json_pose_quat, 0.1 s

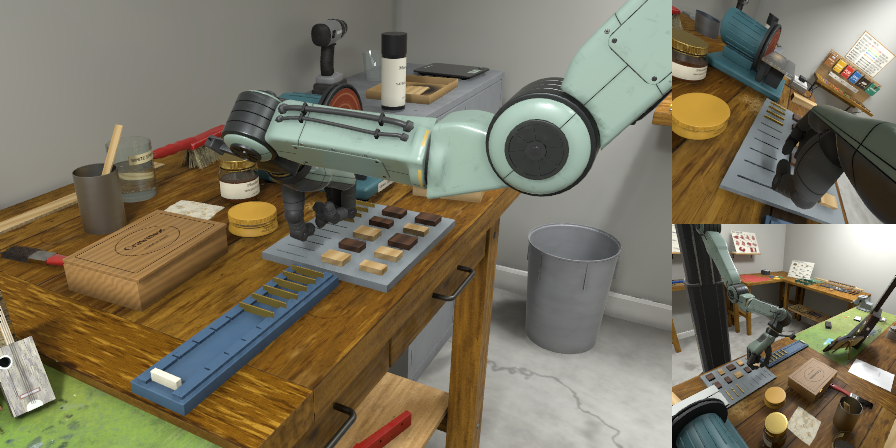R 692 -78 42, 8 -13 -99, -9 -99 12, 1, tips 22 41 128, 24 72 131, 8 52 89, -13 49 80. Base. Camera 151 649 463, 52 -75 -41, -83 -56 -2
{"arm": {"position": [0.692, -0.078, 0.042], "rotation": [0.063, 0.996, -0.041, 0.045], "gripper": 0.001, "thumb": [0.022, 0.041, 0.128], "index": [0.024, 0.072, 0.131], "middle": [0.008, 0.052, 0.089], "ring": [-0.013, 0.049, 0.080]}, "base": [0.000, 0.000, 0.000]}

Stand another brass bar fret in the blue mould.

{"arm": {"position": [0.706, -0.131, 0.043], "rotation": [0.065, 0.996, -0.041, 0.044], "gripper": 0.002, "index": [0.025, 0.072, 0.131], "ring": [-0.013, 0.048, 0.079]}}
